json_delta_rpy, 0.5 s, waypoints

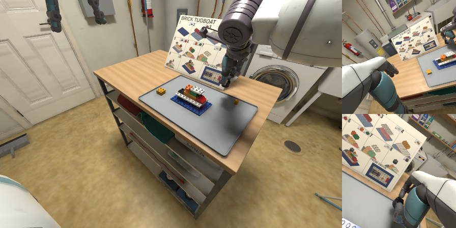R 793 64 86, 0 0 -100, 96 -27 0, 6, tips 24 40 133, 26 77 135, 9 54 84. L 536 496 300, 0 0 -100, -100 0 0, 119, tips 21 14 152, 30 -130 154, 6 -130 154. Camera 254 39 362, 64 35 -69, 48 -88 0

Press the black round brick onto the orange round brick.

{"right": {"position": {"x": -56.2, "y": 77.0, "z": 33.3}, "rotation": {"roll": -0.2, "pitch": 0.1, "yaw": 0.0}, "grip": 0.00, "thumb": {"thumb_x": 0.8, "thumb_y": 7.7, "thumb_z": -3.5}, "index": {"index_x": 1.0, "index_y": -8.2, "index_z": -3.8}, "middle": {"middle_x": 0.0, "middle_y": 1.0, "middle_z": -5.0}}, "left": {"position": {"x": -0.1, "y": 0.4, "z": -0.3}, "rotation": {"roll": -0.1, "pitch": 0.0, "yaw": 0.0}}}
